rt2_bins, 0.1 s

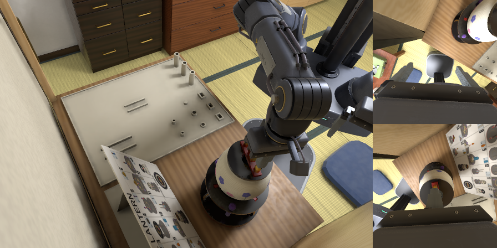R 599 -52 320, 0 0 -100, 69 -72 0, 0. L 430 118 339, 0 0 -100, 0 -100 0, 110. Base. Camera 954 -69 861, -51 -28 -81, -55 83 7

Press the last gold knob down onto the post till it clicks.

0 128 128 124 128 128 128 255 128 128 128 128 128 128 0 128 128 128
